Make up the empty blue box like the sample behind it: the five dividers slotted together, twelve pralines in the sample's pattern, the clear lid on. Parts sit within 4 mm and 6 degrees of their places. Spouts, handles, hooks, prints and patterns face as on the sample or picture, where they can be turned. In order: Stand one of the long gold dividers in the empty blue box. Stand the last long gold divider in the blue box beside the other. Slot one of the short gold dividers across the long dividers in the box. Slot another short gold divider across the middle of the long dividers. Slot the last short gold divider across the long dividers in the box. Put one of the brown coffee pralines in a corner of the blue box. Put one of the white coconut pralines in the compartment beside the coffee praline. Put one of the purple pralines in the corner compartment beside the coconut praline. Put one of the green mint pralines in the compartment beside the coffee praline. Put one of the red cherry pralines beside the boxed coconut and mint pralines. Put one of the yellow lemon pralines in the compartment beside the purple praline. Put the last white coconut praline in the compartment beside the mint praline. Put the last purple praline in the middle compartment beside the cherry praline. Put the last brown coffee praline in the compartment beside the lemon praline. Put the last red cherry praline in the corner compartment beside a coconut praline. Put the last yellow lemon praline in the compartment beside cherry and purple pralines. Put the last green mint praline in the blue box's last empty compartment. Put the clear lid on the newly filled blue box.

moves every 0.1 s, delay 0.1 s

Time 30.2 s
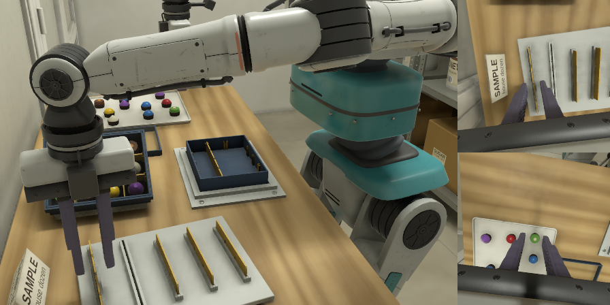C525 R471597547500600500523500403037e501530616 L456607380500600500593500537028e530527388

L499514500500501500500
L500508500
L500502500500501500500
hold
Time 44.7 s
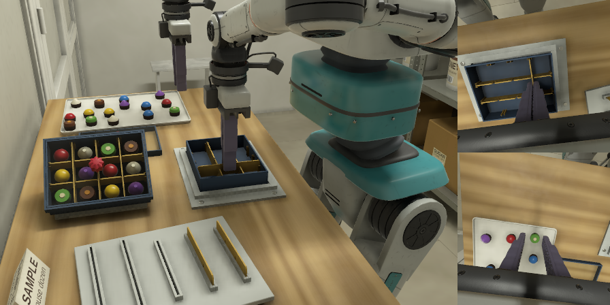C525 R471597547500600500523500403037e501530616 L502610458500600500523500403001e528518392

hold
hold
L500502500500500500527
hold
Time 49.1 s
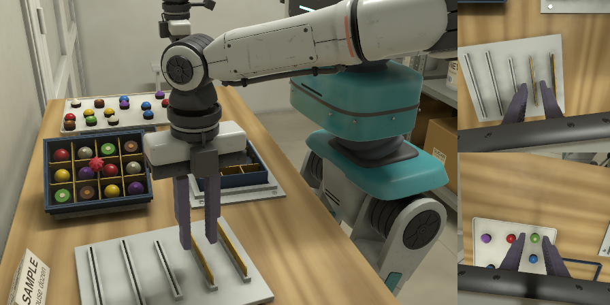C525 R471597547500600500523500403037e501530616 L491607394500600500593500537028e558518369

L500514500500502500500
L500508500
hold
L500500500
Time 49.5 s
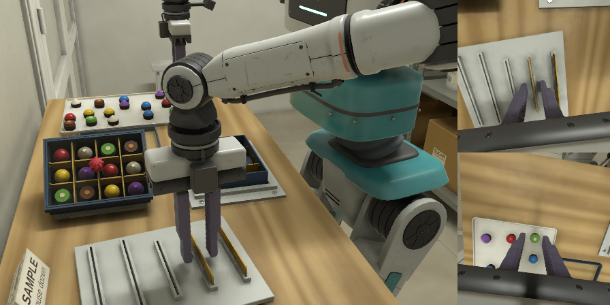C525 R471597547500600500523500403037e501530616 L491611394500600500594500535028e558520369

hold
L500500500500500500472
hold
hold
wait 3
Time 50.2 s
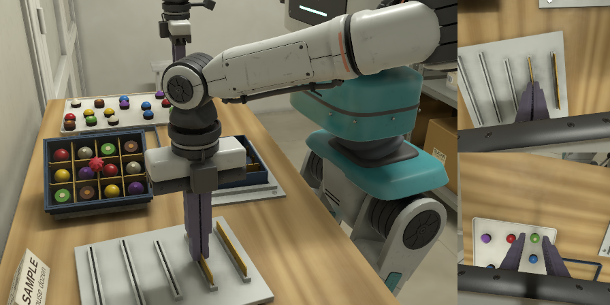C525 R471597547500600500523500403037e501530616 L491610394500600500594500535001e558520369

L500498500
L500489501500503500500
L501478504500506500500
L501475511500512500500
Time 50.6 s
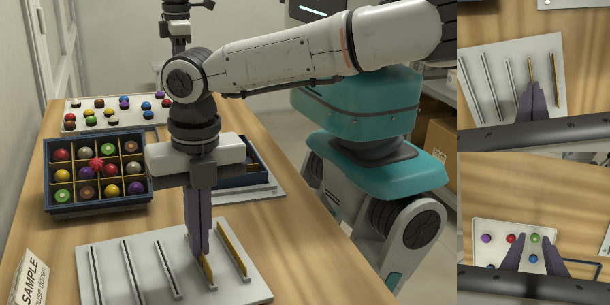C525 R471597547500600500523500403037e501530616 L491607394500600500595500532001e558519369

L502478518500516500500
L502484524500518500500
L504489527500519499500
L503492528500519500500e490491507
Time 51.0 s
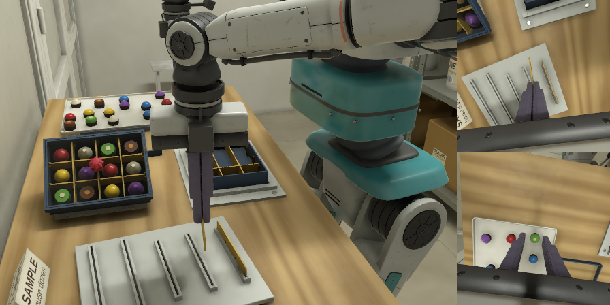C525 R471597547500600500523500403037e501530616 L492598404500600500600500505001e557515370

L503494529500518500500
L504497530500518500500
L504499530500518500500
L503499530500519499500
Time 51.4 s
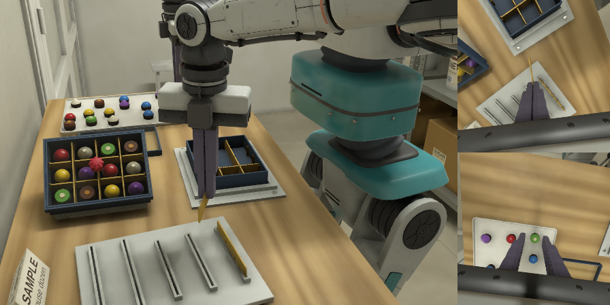C525 R471597547500600500523500403037e501530616 L494596417500600499597500477001e552512373

L503499530501519499500
L504500530501518500500
L504500530501518500500
L503500530500518500500
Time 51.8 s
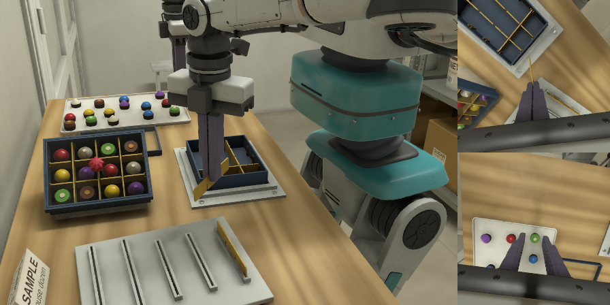C525 R471597547500600500523500403037e501530616 L495596430500600500587500451001e546512378

L503500531500518500500e483496514
L503500530501518500500e483495516
L503500530501519500500e484498514
L503500530500519500500
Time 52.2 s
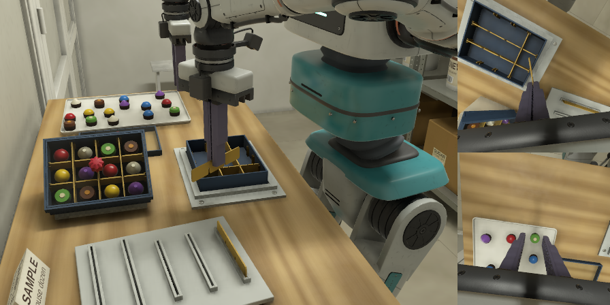C525 R471597547500600500523500403037e501530616 L496596444500600500570500428001e538510384

L504501530500518500500
L504501530501518500500
L503502530501518500500
L503503529500518500500
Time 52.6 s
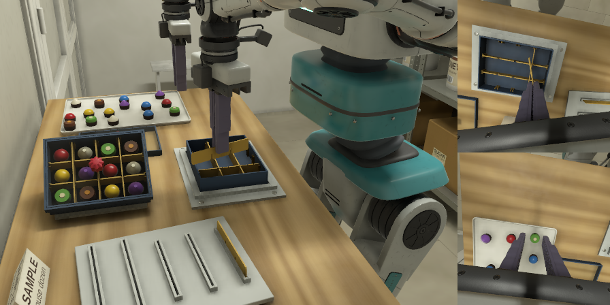C525 R471597547500600500523500403037e501530616 L498597457500600500547500412001e530511392

L503504528500518500500
L503508524501516500500
L502511517501512500500
L501508509500507500500
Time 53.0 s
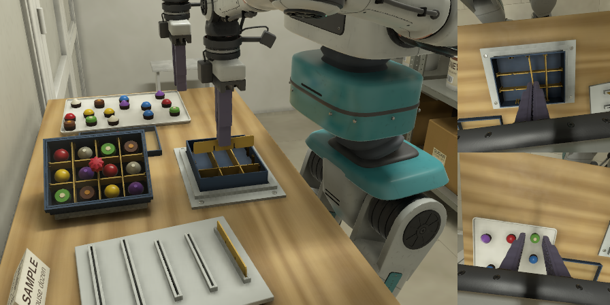C525 R471597547500600500523500403037e501530616 L499600467500600500525500403001e524513399

hold
hold
hold
L499503500
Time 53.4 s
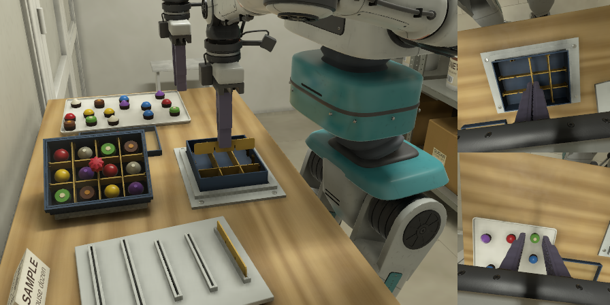C525 R471597547500600500523500403037e501530616 L500601468500600500523500403001e524514400

L499506500
L500507500
L500507500
hold
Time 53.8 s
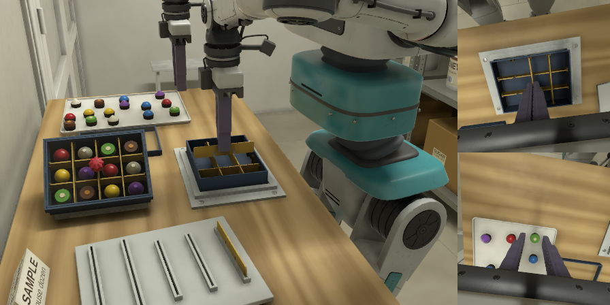C525 R471597547500600500523500403037e501530616 L499603468500600500523500403001e523515400

hold
L500500500
hold
L500501500e500497501
L500506500
L500512500
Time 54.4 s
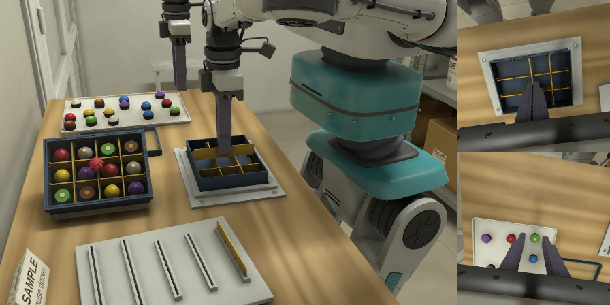C525 R471597547500600500523500403037e501530616 L499604468500600500523500403001e523515400

L500515500
L500514500
L500510500
hold
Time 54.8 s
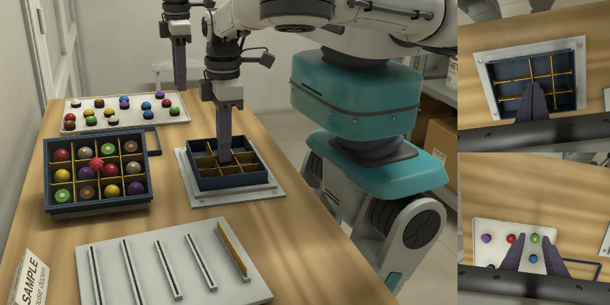C525 R471597547500600500523500403037e501530616 L499610468500600500523500403001e522518401

hold
L500501500500501500527
hold
hold
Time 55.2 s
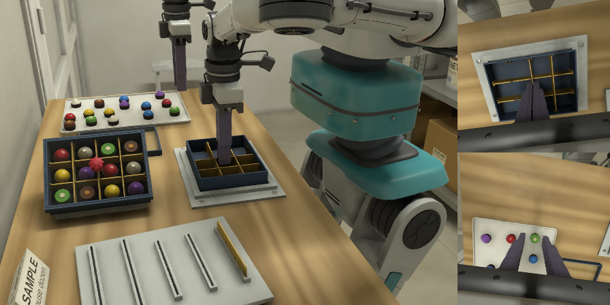C525 R471597547500600500523500403037e501530616 L499610468500600500522500403001e522518401

hold
hold
hold
L500498500
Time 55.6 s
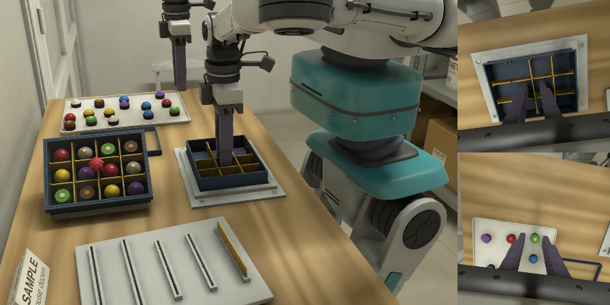C525 R471597547500600500523500403037e501530616 L499610468500600500522500403028e522518401

L500487500500499500500
L500477498500498500500
L500477490500492500500
L501483483500486500500
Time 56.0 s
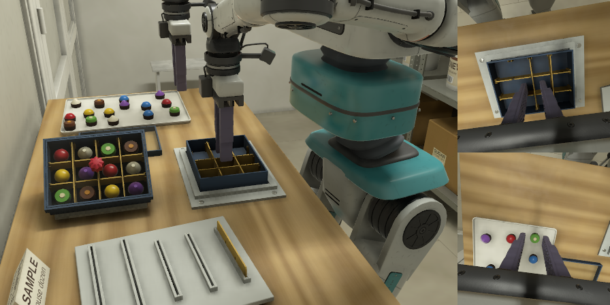C525 R471597547500600500523500403037e501530616 L499604467500600500525500403028e524514399

L501489478500482500500
L501493476500482500500
L501495475500482500500e517494482
L501497474500482500500e517494484
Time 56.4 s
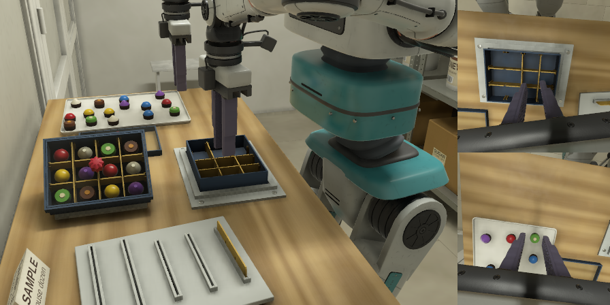C525 R471597547500600500523500403037e501530616 L500600459500600500546500411028e529513393

L501498474500482500500
L501499474500482500500
L502499474499483500500
L502500474499483499500
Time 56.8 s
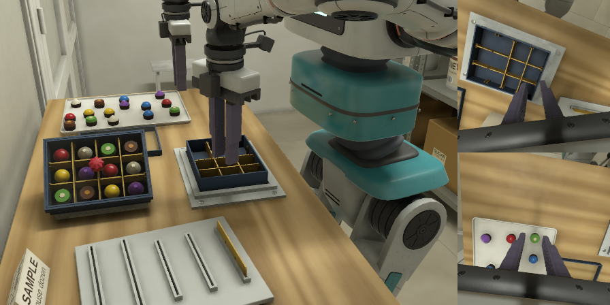C525 R471597547500600500523500403037e501530616 L500598446500600500571501430028e539511383

L501500474500482499500
L500500474500482500500
L501500474500483500500
L501500474499483500500
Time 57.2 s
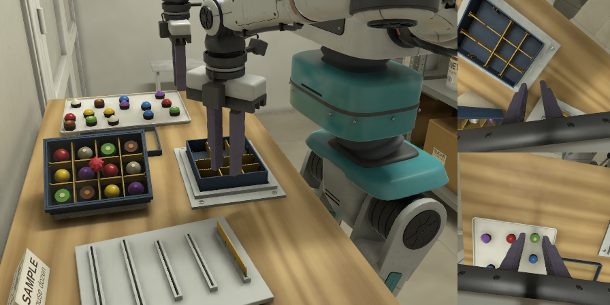C525 R471597547500600500523500403037e501530616 L501598435500600500587500451028e547512377

L501500474499482500500e517499490
L501500474500482500500e518498491
L501500475500482500500
L501500475500482500500
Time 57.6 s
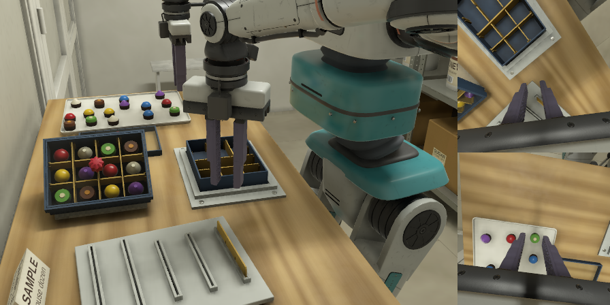C525 R471597547500600500523500403037e501530616 L501598423500600500597500477028e555512372

L501500474499483500500
L501501473499483500500
L501502474500482500500
L502502475500482500500
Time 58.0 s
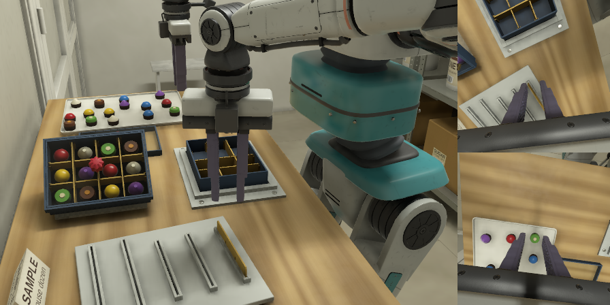C525 R471597547500600500523500403037e501530616 L501599412500600500600500504028e562514369

L502503474499483500500
L501505475499483500500
L500509480500485500500
L500512486500488500500
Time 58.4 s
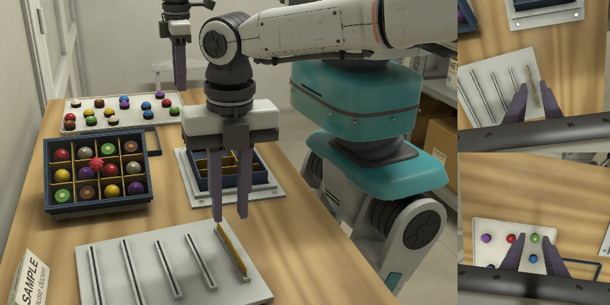C525 R471597547500600500523500403037e501530616 L502600401500600500595500530028e567516366

L501509493500493500500e502501499
hold
hold
hold
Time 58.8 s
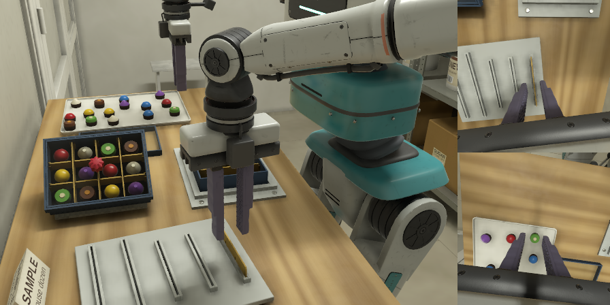C525 R471597547500600500523500403037e501530616 L502603398500600500592500538028e567517366

L500508500500501500500
L500515500500502500500
L500517499500503500500
L500514500500503500500
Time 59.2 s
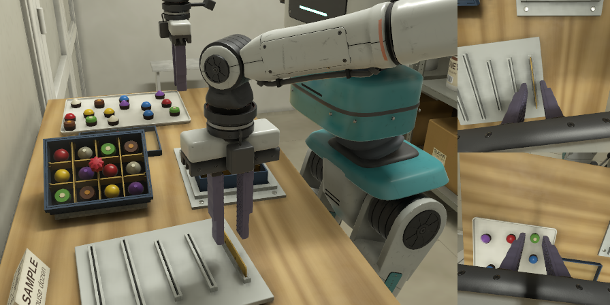C525 R471597547500600500523500403037e501530616 L502608398500600500593500536028e566519366

L500508500
hold
hold
hold
L500500501500500500472
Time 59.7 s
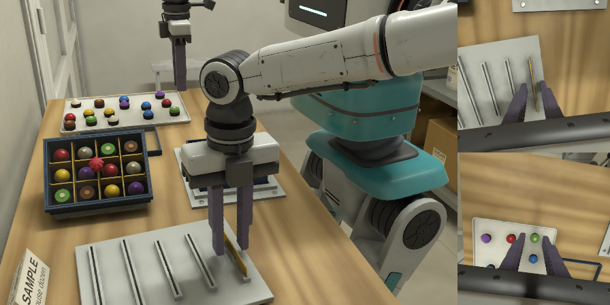C525 R471597547500600500523500403037e501530616 L502611398500600500594500534028e566520366

hold
L500500500
hold
hold
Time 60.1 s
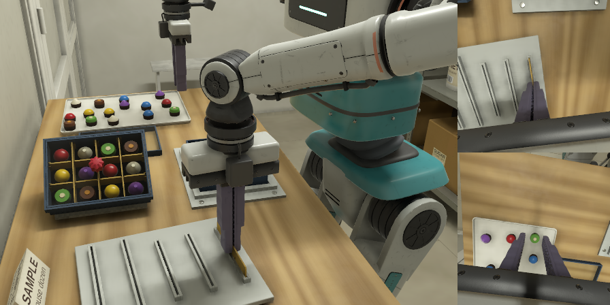C525 R471597547500600500523500403037e501530616 L502611398500600500594500534001e566520366

hold
L500493501500501500500
L500482502500504500500
L499476507500509500500
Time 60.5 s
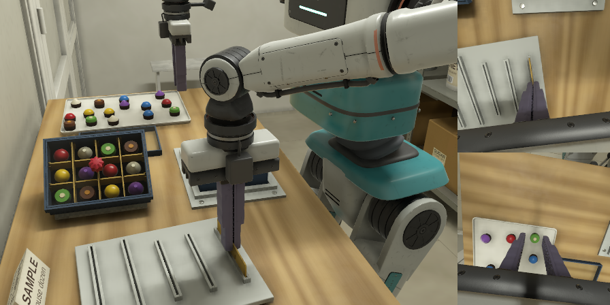C525 R471597547500600500523500403037e501530616 L502607399500600500595500532001e567518366

L499477516500514500500
L498481524500518500500e490487506
L498486528500519500500
L498490530500518500500
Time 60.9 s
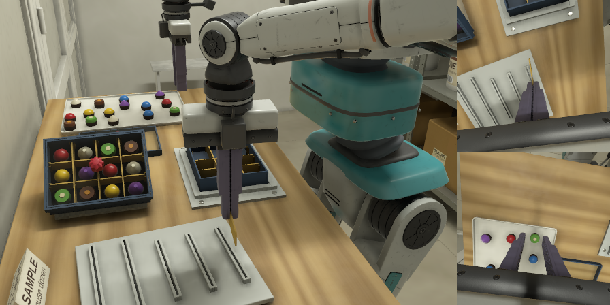C525 R471597547500600500523500403037e501530616 L502598408500600500600500508001e563514368

L498494532500518500500
L498497532500519500500
L498498532500519500500
L498499532500518500500
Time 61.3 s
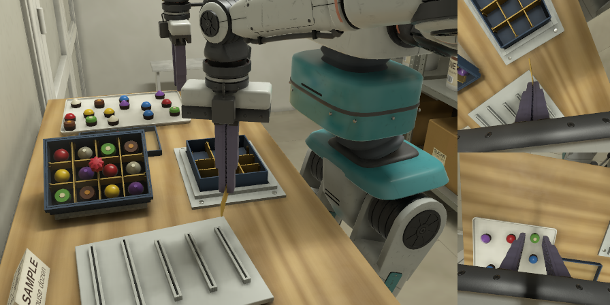C525 R471597547500600500523500403037e501530616 L501596422500600499598500479001e554512372

L497500533501518500500e478495514
L497500533501518500500
L497500532500518500500
L498500532500518500500
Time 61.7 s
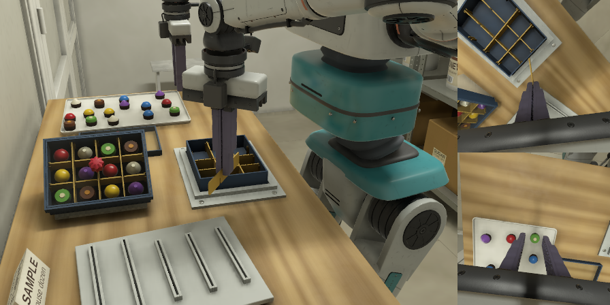C525 R471597547500600500523500403037e501530616 L500596436500600499588500453001e544510379

L498500532501518500500
L498500532501519500500
L498500532500519500500
L497500533500518500500e479498522
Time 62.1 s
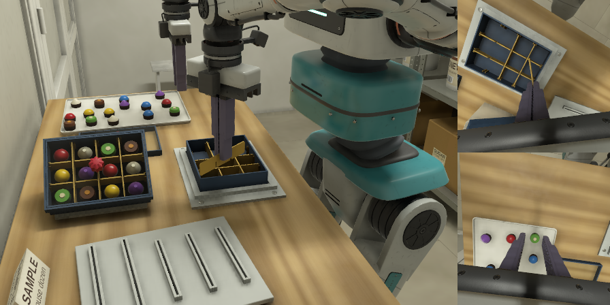C525 R471597547500600500523500403037e501530616 L499596448500600500574500433001e537510385

L497500533501518500500e480498524
L498500532501518500500
L498501532500518500500
L498503532500519500500
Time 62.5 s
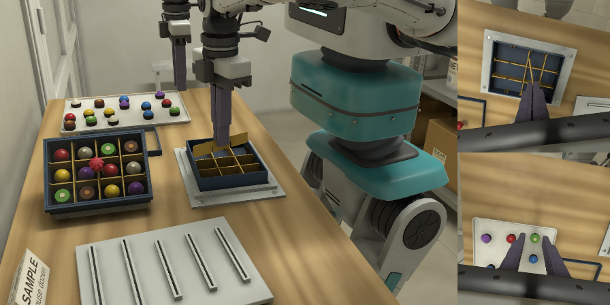C525 R471597547500600500523500403037e501530616 L498597465500600499550499413001e526510398

L497503532500519500500
L497506528501516500500
L498511522501514500500
L499511514500509500500
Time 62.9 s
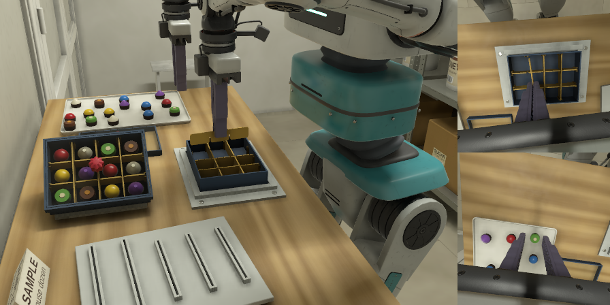C525 R471597547500600500523500403037e501530616 L497600477501600500526500403001e519513408

L500505506500504501500
hold
hold
hold
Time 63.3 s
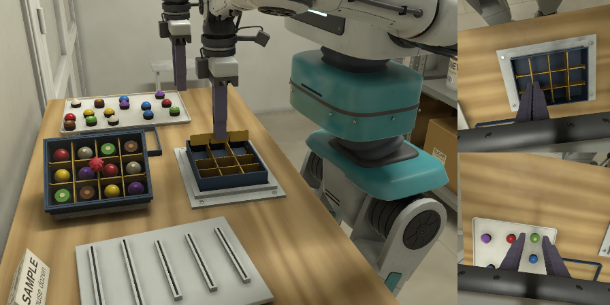C525 R471597547500600500523500403037e501530616 L497601478500600500522500403001e519514409

L500503500
L501506500
L501508500
L500507500
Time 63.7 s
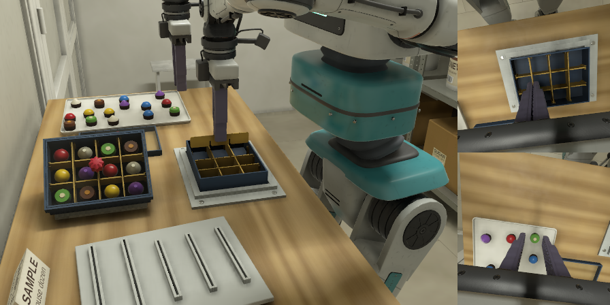C525 R471597547500600500523500403037e501530616 L497602478500600500523500403001e518515409

hold
L500501499
hold
hold
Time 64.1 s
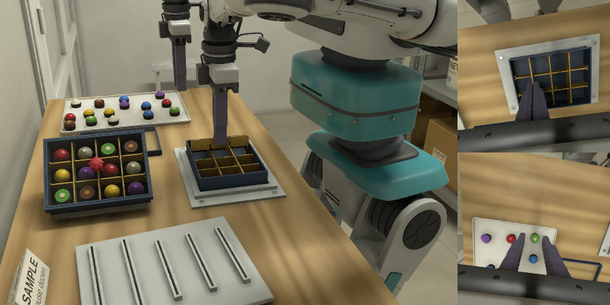C525 R471597547500600500523500403037e501530616 L497604478500600500523500403001e518516409

L500506500
L500513500
L500516501
L500514500
